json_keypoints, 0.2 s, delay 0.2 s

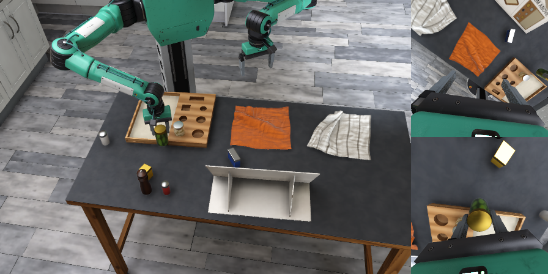R 568 -253 131, -1 -1 -100, -17 -98 1, 50. L 602 167 353, 0 0 -100, 0 -100 0, 110. Base. Camera 1762 -394 1363, -65 18 -74, 33 94 -6
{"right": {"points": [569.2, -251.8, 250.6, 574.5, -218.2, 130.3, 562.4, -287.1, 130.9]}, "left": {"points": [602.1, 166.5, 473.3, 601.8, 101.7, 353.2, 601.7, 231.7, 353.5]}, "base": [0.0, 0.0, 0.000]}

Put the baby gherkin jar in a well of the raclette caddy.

{"right": {"points": [591.5, -152.8, 252.5, 596.4, -123.3, 132.3, 585.9, -183.5, 132.6]}, "left": {"points": [602.1, 166.8, 474.4, 602.0, 101.9, 354.3, 602.0, 231.9, 354.4]}, "base": [0.1, 0.0, 0.000]}
